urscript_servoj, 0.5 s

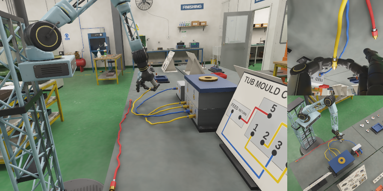R joints -28 48 -18 124 -58 -28 -46, 647 189 108, 32 29 -90, -58 81 6, 10, tips 0 -19 156, 30 95 176, 0 14 159, -30 102 174. Torso joints 701. Camera 260 -1000 457, 26 92 -30, 96 -29 -5
servoj([-0.4912, 0.8412, -0.3168, 2.1664, -1.0112, -0.4888, -0.8102])
rq_move(239)
set_thumb([0.000, -0.019, 0.156])
set_index([0.030, 0.095, 0.176])
set_middle([0.000, 0.014, 0.159])
set_ring([-0.030, 0.102, 0.174])
set_torso([0.701])

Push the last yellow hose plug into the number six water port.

servoj([-0.3936, 0.8015, -0.3950, 2.2545, -0.9135, -0.4984, -0.7798])
rq_move(255)
set_thumb([0.000, 0.002, 0.143])
set_index([0.030, 0.094, 0.176])
set_middle([0.000, -0.019, 0.135])
set_ring([-0.030, 0.108, 0.170])
